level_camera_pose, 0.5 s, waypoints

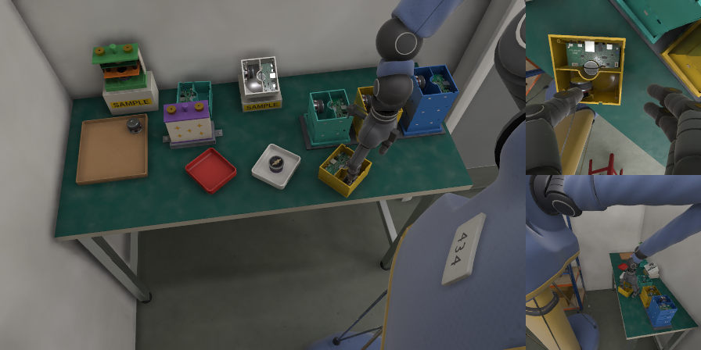R 256 911 604, -2 100 -2, 67 3 74, 95, tips 0 -58 179, 15 59 178, -15 59 178. Base. Camera 980, -1 85 52, 100 1 0
R564728401498600498567503574095t500500500i500500500m500500500 B500500500

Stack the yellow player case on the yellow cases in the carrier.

R551723399499600500567500574098t500498498
